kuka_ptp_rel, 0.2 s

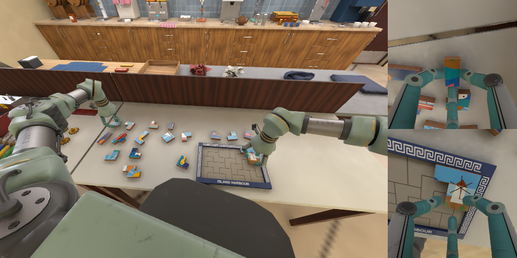R joints 93 31 -112 104 -116 82 -38, 478 -140 48, 0 1 -100, -5 -100 -1, 43, tips 0 -29 147, 25 15 147, -26 15 147. L joints 71 66 -82 49 -117 92 -10, 465 649 25, 1 0 -100, 82 58 0, 27, tips 0 22 146, 19 -11 147, -18 -10 146. Torso joints 356. Base. Head 19 48. Camera 101 28 589, 63 21 -75, 32 -95 0

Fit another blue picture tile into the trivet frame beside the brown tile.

R: PTP_REL {A1 3.19, A2 0.94, A3 1.13, A4 0.78, A5 2.19, A6 2.84, A7 0.74}
R: GRIP(43.0)
L: PTP_REL {A1 2.30, A2 1.95, A3 -0.64, A4 5.01, A5 -1.71, A6 2.48, A7 1.15}
L: GRIP(12.4)
